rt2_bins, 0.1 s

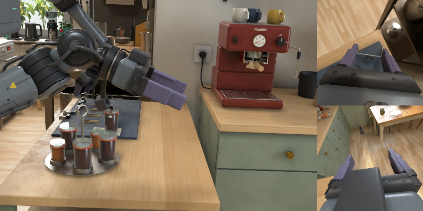R 527 -291 1134, 93 -9 -36, -10 -100 1, 94. L 130 779 856, -46 32 -83, 59 81 -1, 63. Base. Camera 472 -960 1302, 2 96 -28, 100 -1 4

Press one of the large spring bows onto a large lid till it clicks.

0 128 128 128 128 128 128 0 133 113 136 122 120 120 111 128 128 128
